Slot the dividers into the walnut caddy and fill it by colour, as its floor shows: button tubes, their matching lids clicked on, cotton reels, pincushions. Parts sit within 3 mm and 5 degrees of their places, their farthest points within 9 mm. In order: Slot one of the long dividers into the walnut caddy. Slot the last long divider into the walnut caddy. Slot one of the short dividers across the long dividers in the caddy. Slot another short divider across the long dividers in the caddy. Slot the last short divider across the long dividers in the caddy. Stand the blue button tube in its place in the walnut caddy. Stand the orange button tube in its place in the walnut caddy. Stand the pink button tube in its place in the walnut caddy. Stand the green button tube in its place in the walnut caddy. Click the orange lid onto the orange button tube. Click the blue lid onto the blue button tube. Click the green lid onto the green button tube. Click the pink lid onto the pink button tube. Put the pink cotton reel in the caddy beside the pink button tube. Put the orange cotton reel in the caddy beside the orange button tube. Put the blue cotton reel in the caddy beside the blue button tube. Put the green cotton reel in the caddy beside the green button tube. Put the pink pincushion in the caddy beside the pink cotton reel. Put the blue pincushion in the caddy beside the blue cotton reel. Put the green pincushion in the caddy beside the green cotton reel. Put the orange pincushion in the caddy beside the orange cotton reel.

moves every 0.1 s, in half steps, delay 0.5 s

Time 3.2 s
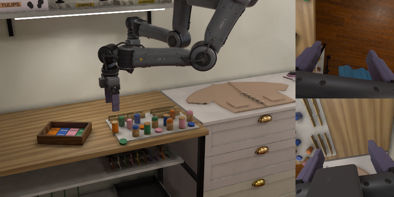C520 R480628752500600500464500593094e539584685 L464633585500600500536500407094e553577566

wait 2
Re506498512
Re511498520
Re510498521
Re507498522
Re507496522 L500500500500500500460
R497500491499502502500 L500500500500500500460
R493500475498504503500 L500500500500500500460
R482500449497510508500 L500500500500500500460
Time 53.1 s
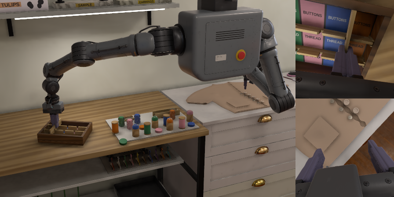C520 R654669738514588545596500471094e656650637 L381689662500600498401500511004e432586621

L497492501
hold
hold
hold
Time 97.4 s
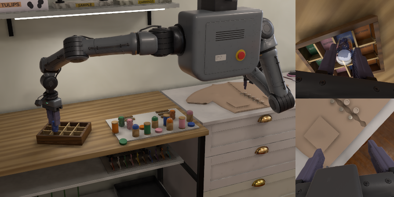C520 R654669738514588546596500471094e656650637 L384679648501600501420500560035e429576601

L498524499500500500510e501506513
Le500496510
L499502502
hold
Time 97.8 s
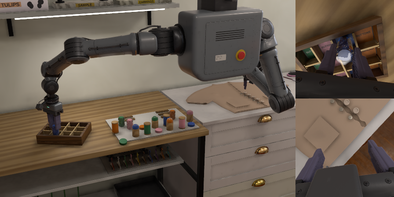C520 R654669738514588546596500471094e656650637 L384685648500600500420500560035e430578603

hold
hold
hold
hold
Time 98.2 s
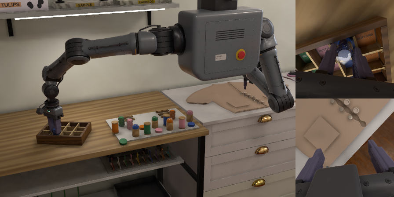C520 R654669738514588546596500471094e655650637 L384690648500600500420500560035e430579606

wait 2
L500486500
L500468500
L502444501
L509430504500500500505
L531440512
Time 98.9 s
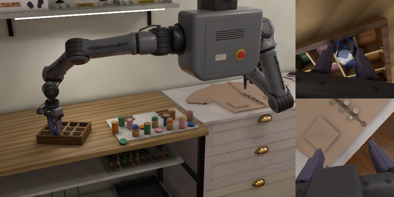C520 R654669738514588546596500471094e655650637 L384690648500600500420500560045e430579606

L557462523500502500500
L579484533500506500500
L593498538500508500500
L598502541498508499500
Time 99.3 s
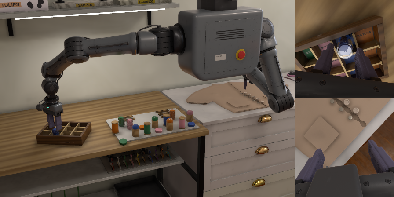C520 R654669738514588546596500471094e655650637 L384683649500600500420500560045e429577602

L598502541499508497500
L598502541501510498500
L599504540500510500500
L599504540500510500500e494494533
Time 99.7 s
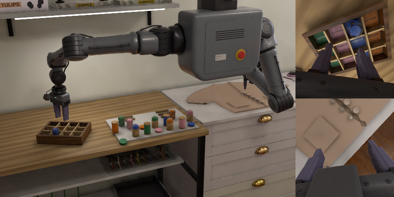C520 R654669738514588546596500471094e655650637 L396673653499600500421499561050e430573595

L598502541501512498500
L598500541501512498500
L599504540498512499500
L598504541498512499500
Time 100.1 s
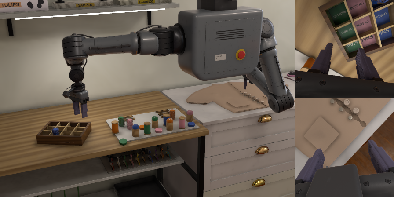C520 R654669738514588546596500471094e655650637 L417674662500600500425500566050e430574596

L598502541500512500500
L596502540500512500500e508502576
L599502540501512498500e513502580
L598500541501512498500e520506584
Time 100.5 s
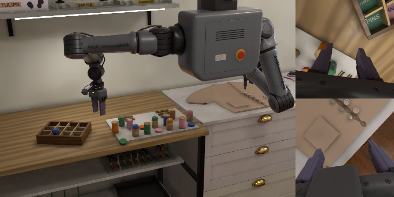C520 R654669738514588546596500470094e655650637 L439674670500600501431499573050e429574604

L599502540500512500500e524510588
L598504541500510500500e534510594
L598502541500510500500
L598500541500512500500
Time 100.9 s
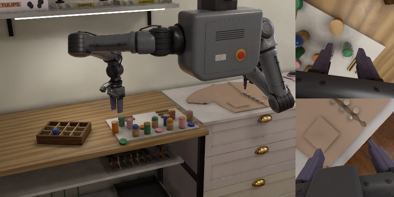C520 R654669738514588546596500470094e656650637 L461675678500600500438500579050e431575620

L596502540498512499500
L599502540501510498500
L599502540501508498500e568496584
Re500500500 L598502538500508500500e579480586
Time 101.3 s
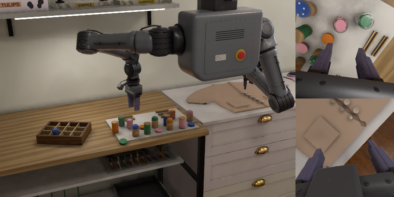C520 R654669738514588546596500470094e656650637 L483676687500600500445500584050e436577640

L594502541500508500500e580488577
Re504502501 L587506536500508500500
L573508528500506500500
L542514520500504500500
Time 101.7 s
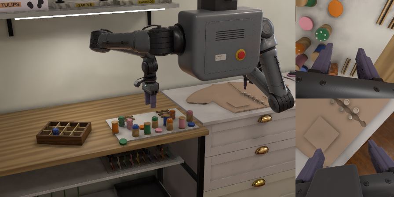C520 R654669738515588546596500470094e655650637 L505676696500600500452500588050e448580659

L517522507
L506516502
hold
hold
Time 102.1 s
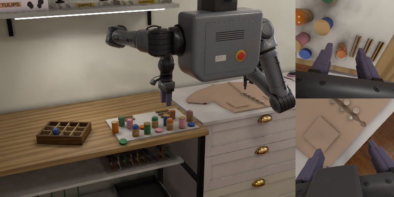C520 R654669738515588546596499471094e656650637 L526677704500600500458500591050e466578675

hold
hold
L498510499
L498524499
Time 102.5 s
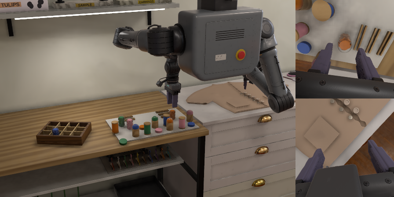C520 R654669738514588546596500471094e655650637 L533680706500600500460500591050e472581679

L498536499
L500542500
L500536500
L501524498
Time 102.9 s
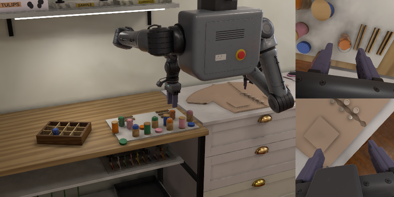C520 R654669738514588546596500471094e655650637 L533680706500600500460500591050e472581679

L500512500
hold
hold
L500500500500502500482
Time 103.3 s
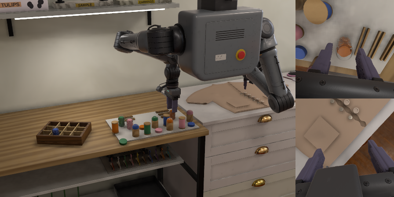C520 R654669738514588546596500471094e655650637 L532689706500600500460500591050e473585679

hold
hold
hold
hold
hold
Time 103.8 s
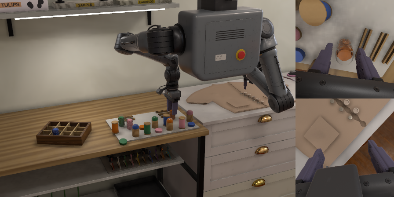C520 R654669738514588546596500471094e655650637 L532691706500600500460500592050e474587679

hold
hold
L500500500500500500496
hold
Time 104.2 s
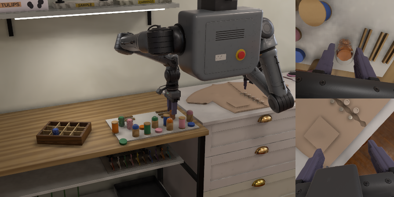C520 R654669738514588546596500471094e655650637 L532691706500600500460500592035e474587679

hold
L500486500
L498470499
L488446496
L476426493
L453424484
L432436475e436450458
L417458469e426460442
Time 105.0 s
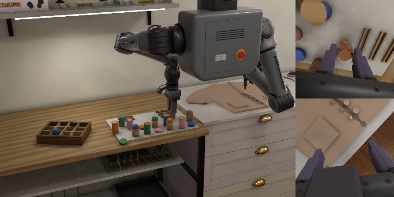C520 R654669738514588546596500471094e655650637 L532689706500600500460500592035e474587679

L407478465e424476430
L404492463e432482426
L404496463
L402496466
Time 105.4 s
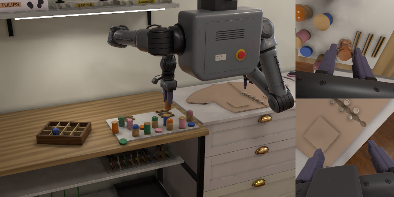C520 R654668738514588546596500471094e655650637 L525674704500600500460500592035e466578675

L400500465
L401500463
L401498463
L403496464e467490414
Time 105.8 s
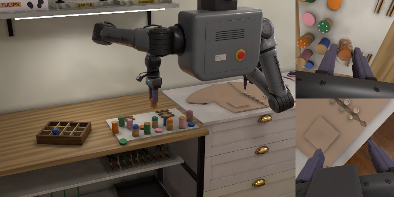C520 R654669738514588546596500471094e655650637 L504669696500600500460500592035e450572661

L403498464e473492416
L403498464e478494416
L401498463e484498421
L400498465e490502427
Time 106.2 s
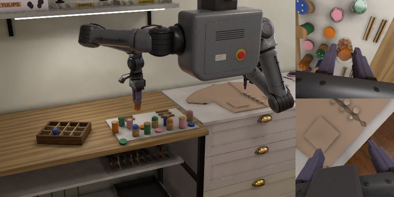C520 R654669738514588546596500471094e655650637 L482669689500600500460500592035e438570642

L402498466e492500434
L403498464e494500438
L401498463e497500444
L401498463e499502453
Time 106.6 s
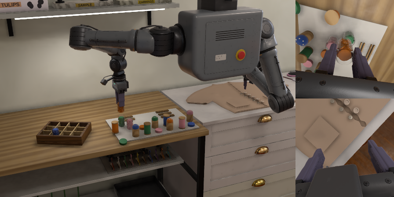C520 R654668738514588546596500471094e655650637 L460668681500600500460500592035e431569624

L402496466e501502464
L403498464e501500471
L403498464
L403496464
